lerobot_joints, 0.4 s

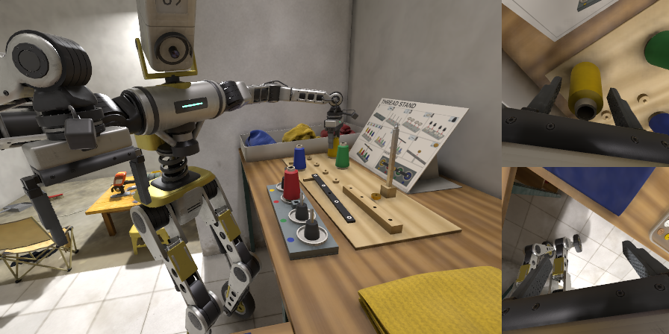R joints 145 84 -127 125 -75 102 -139, 310 -347 1037, 0 0 -100, 0 -100 0, 110. L joints 118 95 -127 75 -90 81 -19, 305 636 878, 0 0 -100, 1 -100 0, 72. Torso joints 396. Base. Camera 681 -445 1208, -60 72 -35, 79 61 -9
{"right_j1.pos": 145.3, "right_j2.pos": 84.3, "right_j3.pos": -126.7, "right_j4.pos": 125.4, "right_j5.pos": -75.3, "right_j6.pos": 102.1, "right_j7.pos": -139.0, "right_grip.pos": 100, "left_j1.pos": 117.6, "left_j2.pos": 95.3, "left_j3.pos": -126.6, "left_j4.pos": 74.7, "left_j5.pos": -90.2, "left_j6.pos": 80.6, "left_j7.pos": -19.3, "left_grip.pos": 65, "t1.pos": 396.5, "forward.pos": 0.0, "left.pos": 0.0, "turn_left.pos": 0.0}

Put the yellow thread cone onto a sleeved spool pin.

{"right_j1.pos": 145.3, "right_j2.pos": 84.3, "right_j3.pos": -126.7, "right_j4.pos": 125.4, "right_j5.pos": -75.3, "right_j6.pos": 102.1, "right_j7.pos": -139.0, "right_grip.pos": 100, "left_j1.pos": 115.9, "left_j2.pos": 94.6, "left_j3.pos": -128.4, "left_j4.pos": 74.1, "left_j5.pos": -88.7, "left_j6.pos": 77.2, "left_j7.pos": -19.5, "left_grip.pos": 65, "t1.pos": 396.5, "forward.pos": -0.1, "left.pos": 0.0, "turn_left.pos": 0.0}
